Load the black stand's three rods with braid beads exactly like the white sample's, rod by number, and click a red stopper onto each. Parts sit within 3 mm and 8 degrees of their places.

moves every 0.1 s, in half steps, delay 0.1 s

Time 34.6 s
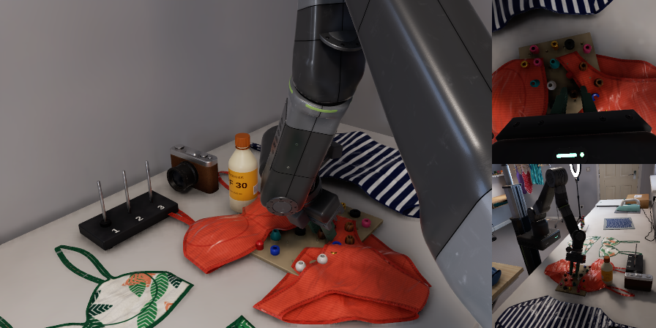C526 R537627433536587534569500427025e525496371

hold
hold
hold
hold
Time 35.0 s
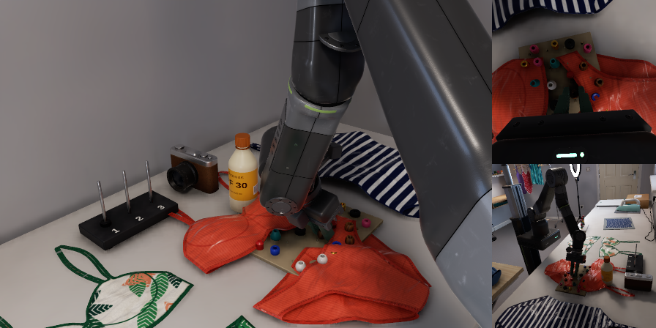C526 R537627433536587534568500427016e525497371

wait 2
R499474498
R493452498
R466442498500498500500
R435448499
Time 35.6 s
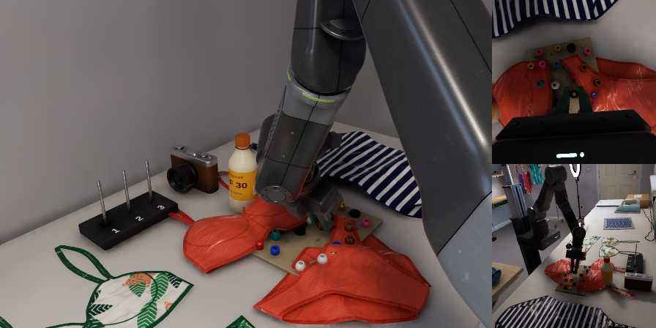C526 R536622433536587534569500427016e525493368

R411456501500496500500
R401466502500496500500
R398472502500494500500
R397476500500494500500
